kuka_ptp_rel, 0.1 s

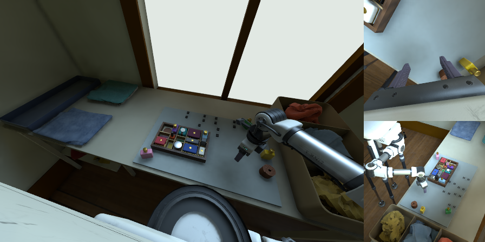R joints 93 103 -91 128 -80 81 -20, 574 -178 116, 0 1 -100, 81 -58 -1, 76. Torso joints 610. Base. Camera 246 21 620, 65 18 -74, 26 -97 0

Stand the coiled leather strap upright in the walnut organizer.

PTP_REL {A1 2.30, A2 -0.48, A3 -0.36, A4 -2.63, A5 -0.05, A6 0.33, A7 -4.59}
